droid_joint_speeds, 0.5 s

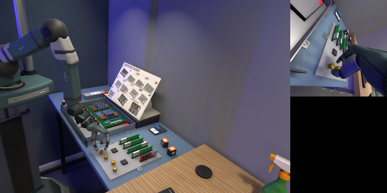R joints -18 51 124 -39 -35, 534 149 894, 31 -26 -92, 70 71 4, 15, tips 16 26 124, 15 68 125, 6 43 74. Torso joints 766. Base. Camera 1090 -450 1548, -45 80 -40, 85 52 9

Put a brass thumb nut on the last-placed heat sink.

[0.00, 0.09, -0.04, -0.05, 0.00, 0.85, 0.000, 0.000, 0.000, 0.000, 0.000, 0.000, 0.000, 0.000, 0.000, 0.000, 0.000, 0.000, 0.000]
